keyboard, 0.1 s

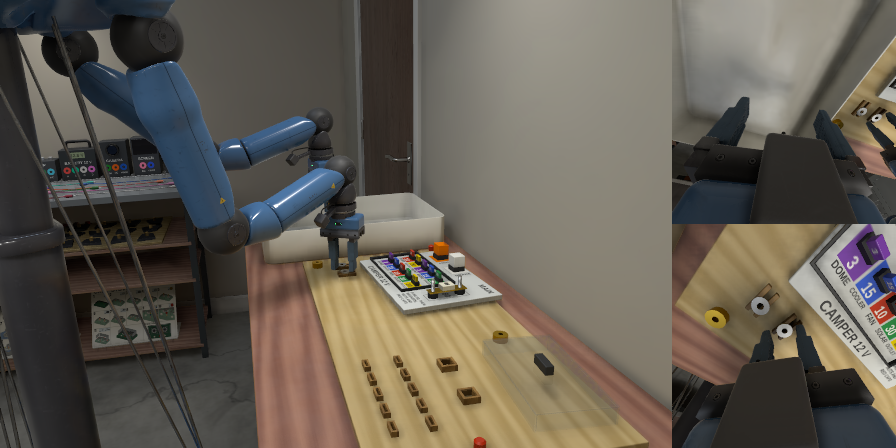R 0 456 1210, 0 100 0, 94 0 -35, 34. L -51 364 1454, 0 100 0, 36 0 -93, 94. Base. Camera 497, -1 28 96, 100 4 0

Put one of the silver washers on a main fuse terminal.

R> d1 f1 w1
